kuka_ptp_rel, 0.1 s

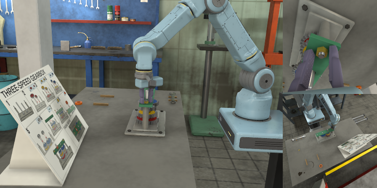R joints -21 34 2 98 -16 56 63, 546 195 142, 0 0 -100, 82 57 0, 27. Torso joints 513. Base. Camera 494 1226 448, 6 -96 -26, -100 -6 2

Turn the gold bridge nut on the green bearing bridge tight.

PTP_REL {A1 1.70, A2 -0.12, A3 2.97, A4 0.44, A5 -2.28, A6 -0.11, A7 -10.19}
